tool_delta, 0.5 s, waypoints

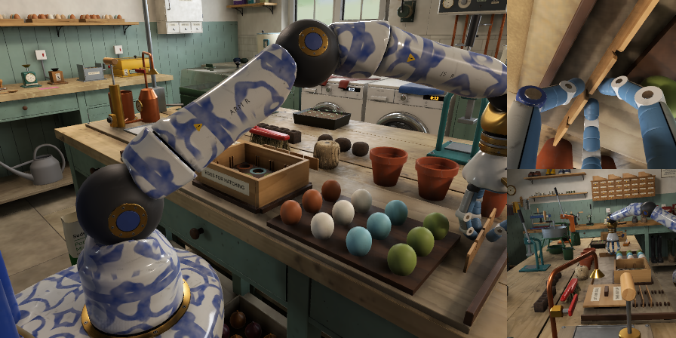R 397 345 562, 0 100 0, -74 0 67, 18, tips 0 -17 147, 15 9 146, -15 9 147. Base. Camera 386, -1 36 93, 100 2 0

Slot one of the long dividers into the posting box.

R500499500500500500488t500507500i496498500m506496500 B500500500
